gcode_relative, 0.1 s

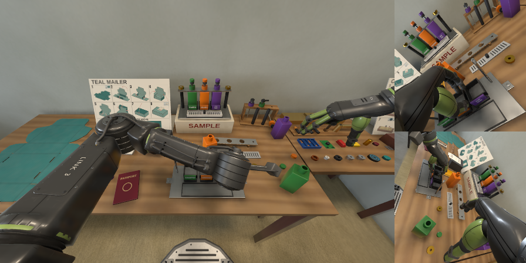R 392 -401 240, 0 1 -100, 47 88 1, 96, tips 15 -12 123, 23 106 124, 6 106 125, -10 40 66, -21 39 60. L 367 -94 104, 8 0 -100, -100 6 -8, 23, tips 15 -28 124, 24 -66 125, 6 -66 125, -10 -41 66, -22 -39 59. Base. Head 0 43. Camera 105 -4 529, 73 0 -68, 0 -100 0

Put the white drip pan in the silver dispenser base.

T2 G91 G1 X1.0 Y21.5 Z14.8 A-0.1 B0.1 C-3.6 S23.1
